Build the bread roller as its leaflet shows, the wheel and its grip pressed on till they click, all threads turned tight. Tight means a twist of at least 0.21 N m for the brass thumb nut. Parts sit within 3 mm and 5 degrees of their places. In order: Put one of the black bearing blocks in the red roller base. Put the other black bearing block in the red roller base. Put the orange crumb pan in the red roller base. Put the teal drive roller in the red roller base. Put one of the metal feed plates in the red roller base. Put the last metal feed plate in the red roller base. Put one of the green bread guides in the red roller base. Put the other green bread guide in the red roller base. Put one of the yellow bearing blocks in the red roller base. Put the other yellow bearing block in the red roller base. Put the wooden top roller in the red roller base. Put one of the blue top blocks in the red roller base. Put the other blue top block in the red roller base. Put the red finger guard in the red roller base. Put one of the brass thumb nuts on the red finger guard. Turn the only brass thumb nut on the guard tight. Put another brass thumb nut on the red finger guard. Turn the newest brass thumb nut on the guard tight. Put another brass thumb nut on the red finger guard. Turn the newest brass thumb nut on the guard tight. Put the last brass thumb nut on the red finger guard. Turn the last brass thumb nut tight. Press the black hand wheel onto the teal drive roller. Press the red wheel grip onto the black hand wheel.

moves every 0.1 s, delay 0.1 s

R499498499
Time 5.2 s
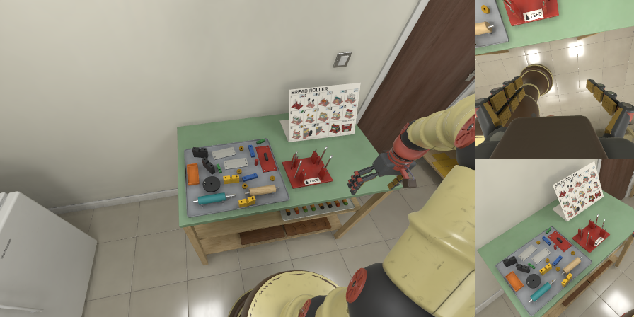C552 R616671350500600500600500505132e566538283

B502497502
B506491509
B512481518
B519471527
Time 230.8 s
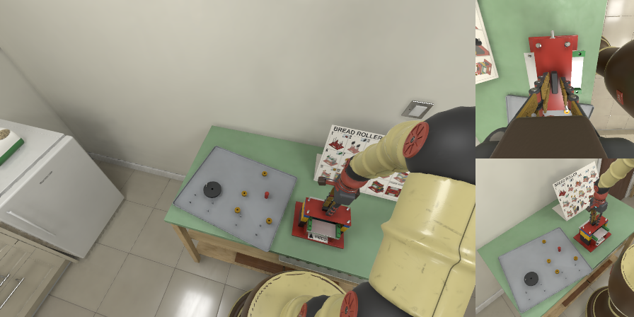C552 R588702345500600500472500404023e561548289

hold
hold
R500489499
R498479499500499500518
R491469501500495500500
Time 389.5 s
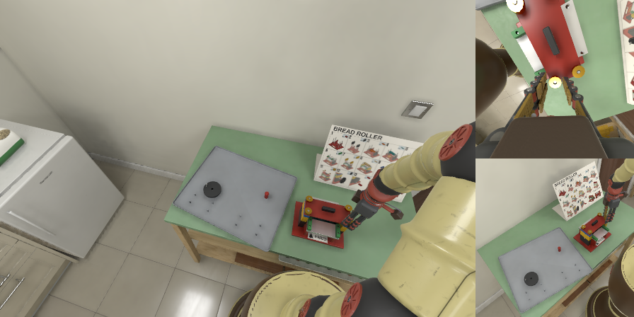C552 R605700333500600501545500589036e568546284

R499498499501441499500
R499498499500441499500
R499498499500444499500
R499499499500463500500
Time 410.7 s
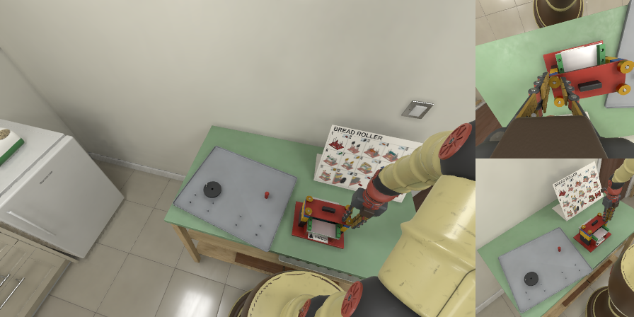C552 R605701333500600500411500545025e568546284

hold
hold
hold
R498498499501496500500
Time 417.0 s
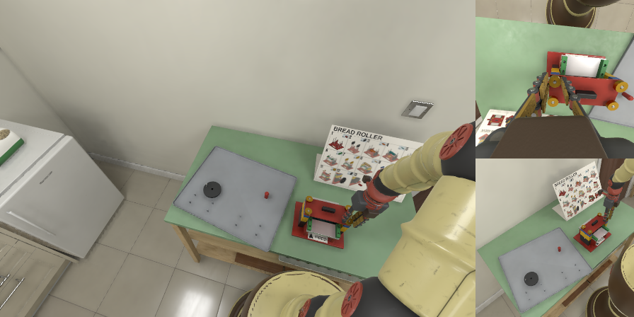C552 R605701333500600501401500515034e568546284

hold
hold
hold
hold
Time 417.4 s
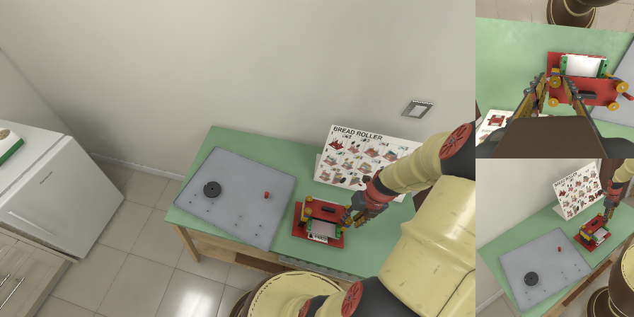C552 R605701333500600501401500515038e568546284

R499489499
R498479499500499500540
R492471502500494500540
R485473503499488500540
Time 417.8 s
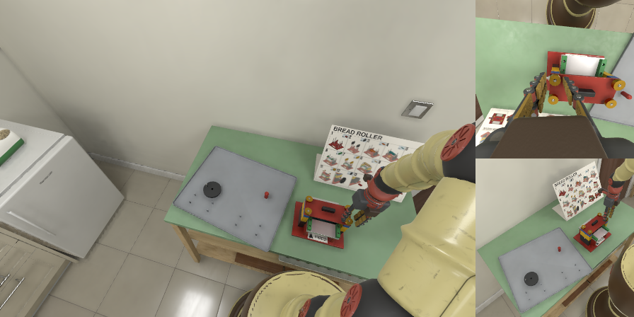C552 R604696333500600501401500514038e564543280

R480481507500483499540
R478491508500481499540
R477498508499480499540
R477500508499479499540
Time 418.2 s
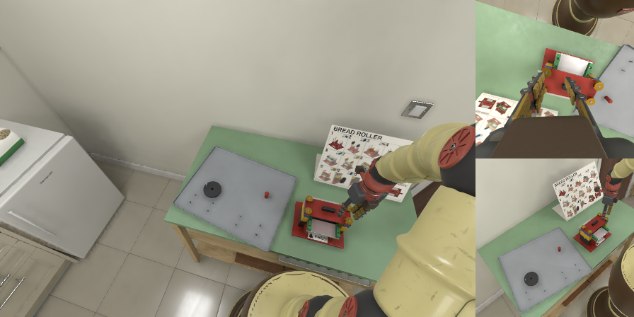C552 R597690337502600501400502491054e560540279

R477501508500479499540
R477500508500480499537
R477500507500480499500
R476500507500480500500
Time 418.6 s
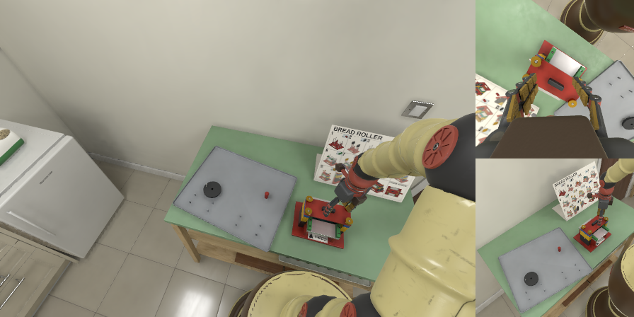C552 R588690340504600500407504463089e556540280

R476501508500480500500
R477500508500480500500
R477501508500480499500
R477500508500480499500
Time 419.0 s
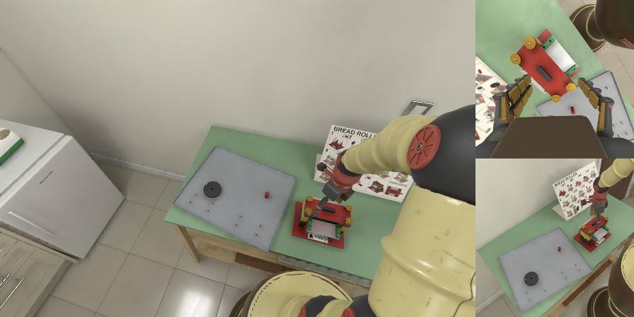C552 R578691344505600501422505438104e552540281

R477500508500480499500
R478500509500479500500
R478501508500479500500
R478500508500480499500
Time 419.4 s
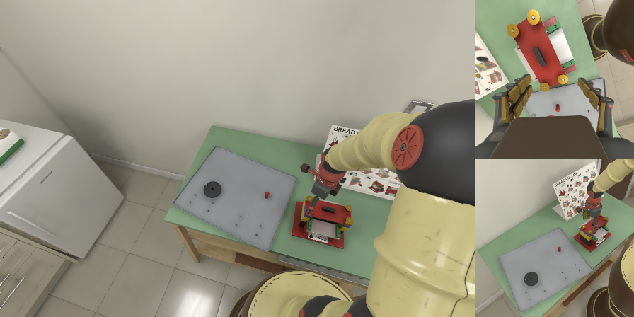C552 R569692348507600502443505418104e549541283

R477500508500480499500
R477500508500480499500
R477501508499480500500
R478501508499480500500
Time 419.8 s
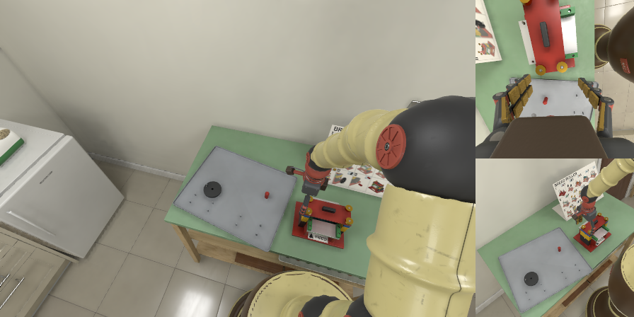C552 R560693352508600504468506405104e546541285

R478501508500480500500
R478500508500480499500
R477500508500480499500
R477500509500480499500
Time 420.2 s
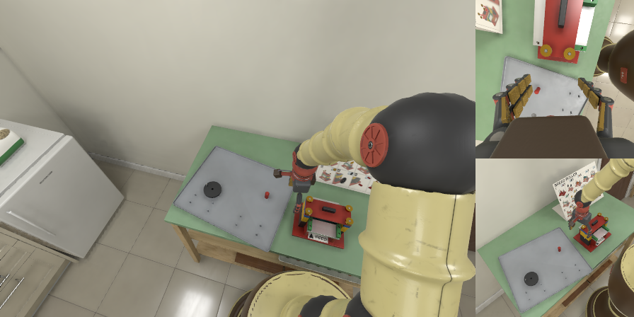C552 R551693355509600505496505400104e542542287

R478501508500480500500
R479500508500480500500
R478500508500480500500
R478500509500480499500
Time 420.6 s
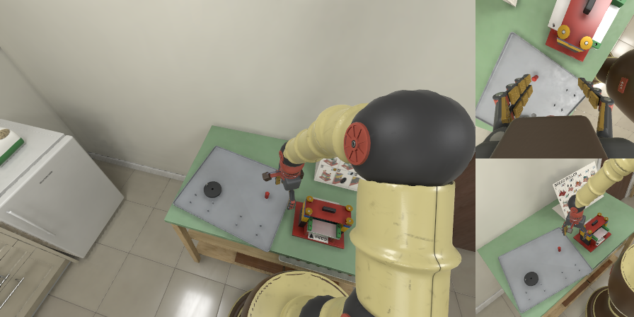C552 R542694359508599507524504403104e539543290

R478501508500480499500
R478502508500479500500
R479502508500479500500
R479502508500480500500
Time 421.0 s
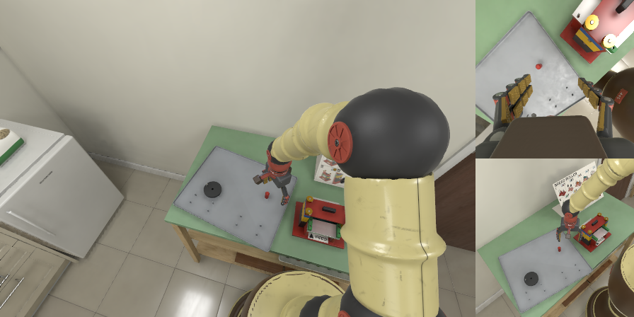C552 R533695363508599508551503414104e535544293

R479502508500480500500
R479502508500480500500
R478502508501480500500
R479503508501480500500
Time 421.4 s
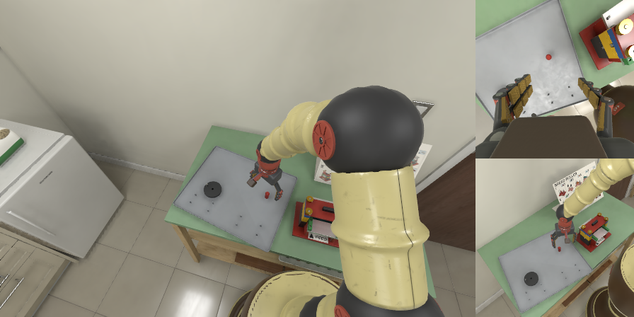C552 R524697367506599510573502432104e532546295

R479504508501480500500
R479504508501480500500
R479505508501480500500
R479505508501480500500
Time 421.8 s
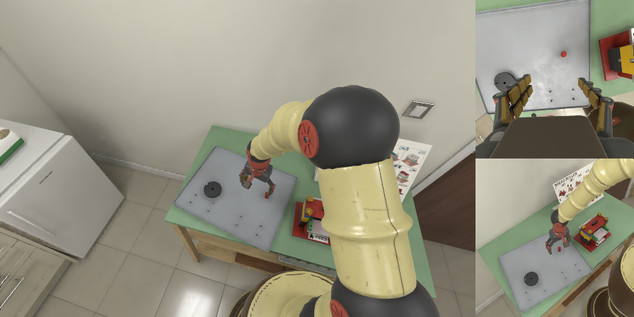C552 R515699370504599513589502455104e528548299

R479505508501479500500
R479505507500479500500
R479505508501480500500
R479506507501480501500
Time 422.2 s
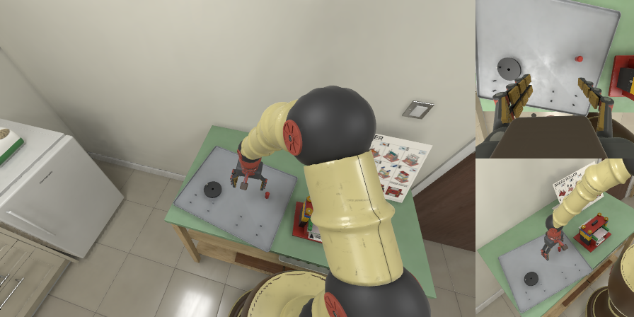C552 R506701374501599514599501483104e524551303

R480507507501480501500
R480507508501480501500
R480507508501480501500
R479507508501480501500
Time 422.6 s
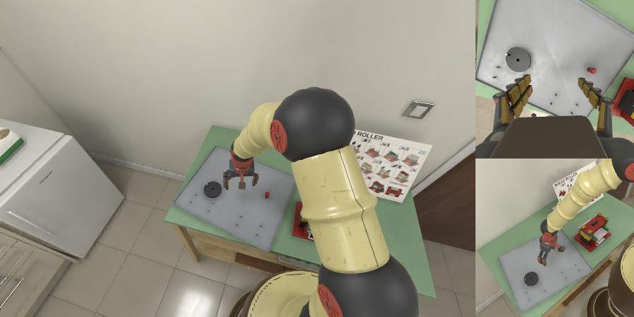C552 R498705378497599515599501511104e521554307

R480507508502479501500
R480508507502479501500
R480508507501480501500
R480508507501480501500
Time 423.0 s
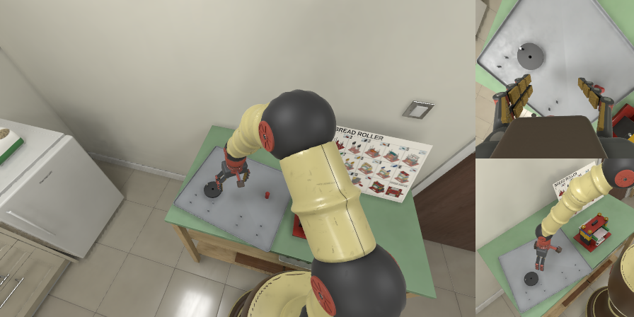C552 R489709381493599515592501539104e517558311

R479508508501480501500
R480508507501480501500
R480508507501480501500
R480508507502480501500
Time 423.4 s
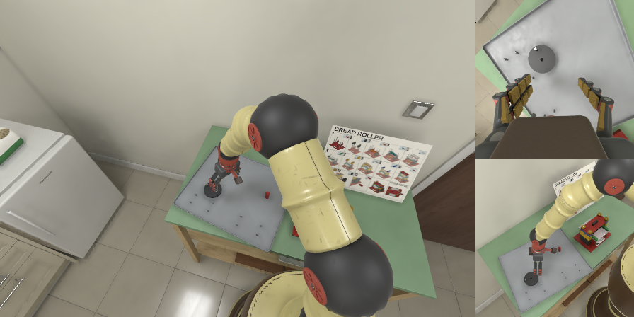C552 R481713385488599513578501563104e514563315

R479508507502479501500
R480508507501479501500
R480508507501480501500
R481510507501481502500
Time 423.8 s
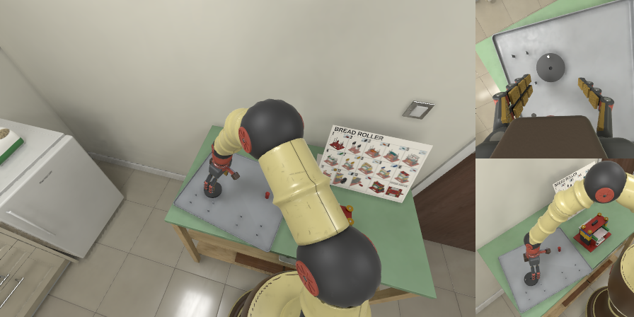C552 R472717388485598510556500583104e510569319

R486516505501486501500
R493521502501492501500
R498519500
R500511499
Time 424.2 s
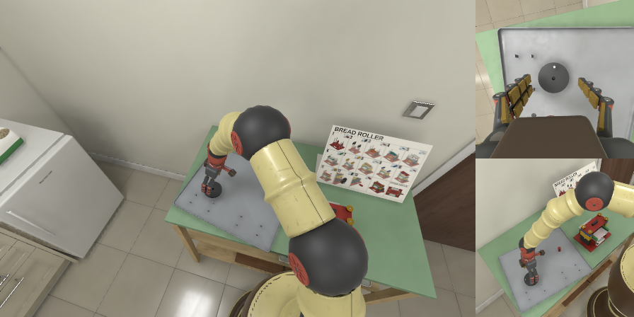C552 R467724390482598508541500591104e507576323

R501503499
hold
hold
hold
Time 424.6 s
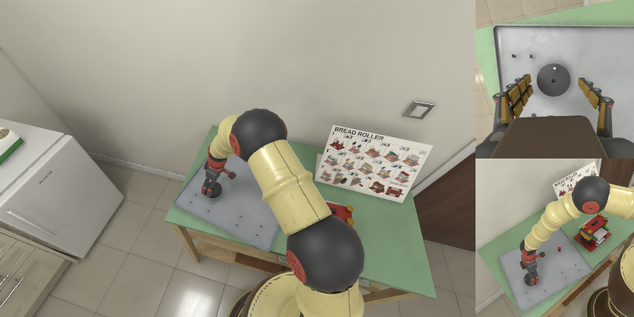C552 R467727390482598508541500591104e507576323

hold
R502499499500499500500
R503498500
R503498500
hold
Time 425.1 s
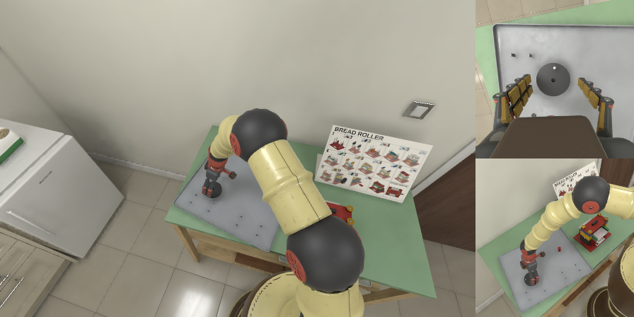C552 R467727390482598508540500592104e507577323

hold
R500504496
R500510494
R500517494
R501519498500500501460
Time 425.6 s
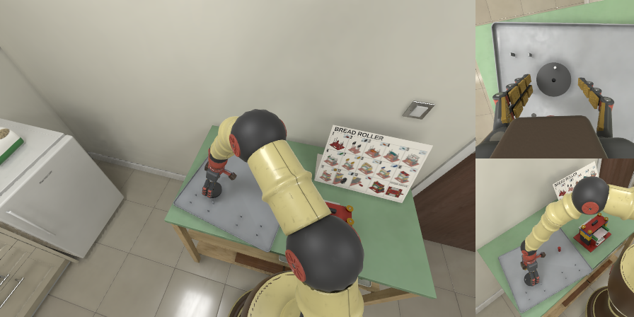C552 R467730389482598508540500592104e506579325

R501517499500500500460
R502511499500500500460
R501504499
R501500499501500501460
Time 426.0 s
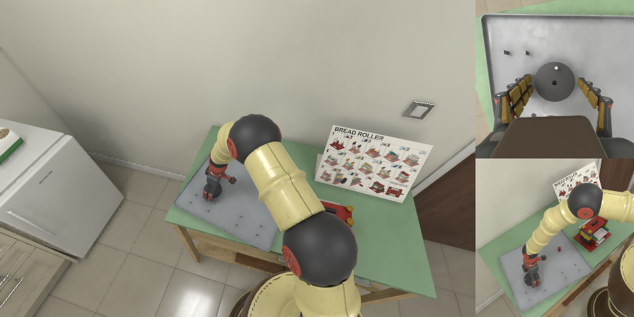C552 R467736389482598508540500592096e505583326

R501498499501500501460
R501498499500500500490
R501498499500500500490
R501498500500500500490
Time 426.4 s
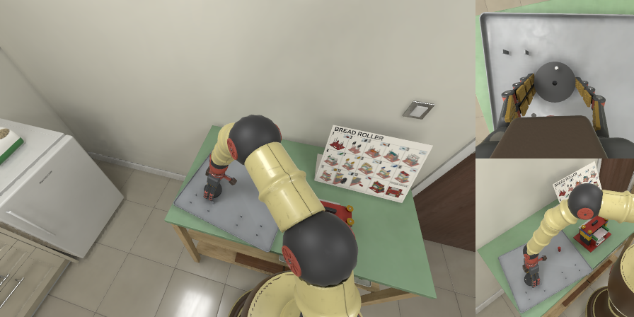C552 R467736389482598508540500592088e505583327

R501498499
hold
hold
hold
R501489499
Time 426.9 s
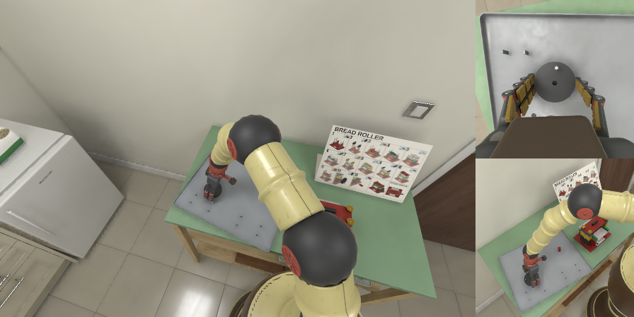C552 R467736389482598508540500592087e505583326

R502479499
R505464498499502500500
R512458494497505498500
R522459493495510497500
